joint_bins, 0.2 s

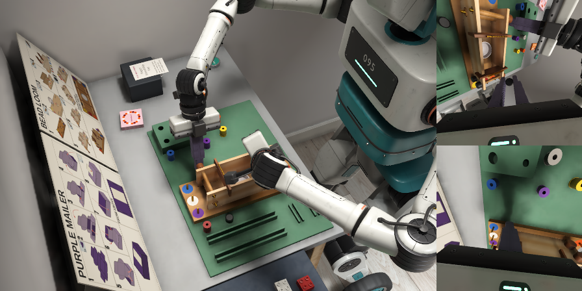R joints 95 26 -112 76 -68 56 -52, 555 -76 56, 5 33 -94, -100 -6 -7, 0. L joints 88 41 -92 98 -49 60 -125, 413 2 174, -25 -72 -65, 30 -70 65, 21. Torso joints 327. Base. Camera 758 681 1114, -20 -60 -78, -95 32 0

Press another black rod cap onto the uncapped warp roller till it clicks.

128 128 128 128 128 128 128 0 122 142 131 115 144 135 140 19 128 128 128 128
